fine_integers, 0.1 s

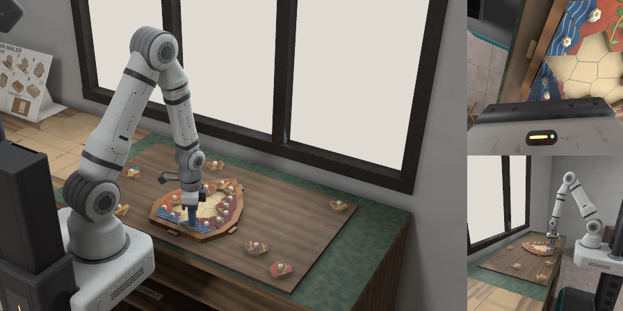R 385 -70 796, 0 0 -100, 87 50 0, 13. Base. Camera -787 -958 1849, 74 46 -49, 53 -85 0
38510,-6993,79559,-15770,-27156,-38,1333,0,0,0

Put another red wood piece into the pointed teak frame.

38454,-7127,78995,-15768,-27155,-36,615,20,1,-2
